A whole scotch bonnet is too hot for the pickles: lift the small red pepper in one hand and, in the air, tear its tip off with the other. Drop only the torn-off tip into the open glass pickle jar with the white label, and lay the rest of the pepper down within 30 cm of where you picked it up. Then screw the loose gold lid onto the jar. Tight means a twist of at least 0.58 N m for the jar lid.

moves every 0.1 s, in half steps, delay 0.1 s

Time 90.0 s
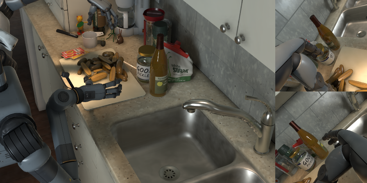C538 R468756597523521595597500477096t517476616i530618616m506619618r481619614e445806492 L464726662499600499403499522091t517508623i528403626m506398625r487460567e359705653

hold
hold
hold
hold
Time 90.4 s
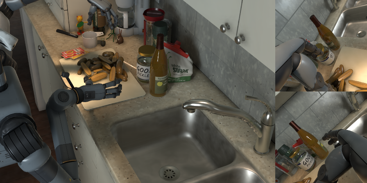C538 R468756597523521595597500477096t517476616i530618616m506619618r481619614e445806492 L464726662499600499403499522091t517508623i528403626m506398625r487460567e359705653

hold
hold
hold
hold
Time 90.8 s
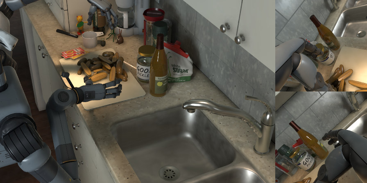C538 R468756597523521595597500477096t517476616i530618616m506619618r481619614e445806492 L464726662499600499403499522091t517508623i528403626m506398625r487460567e359705653

hold
hold
hold
hold
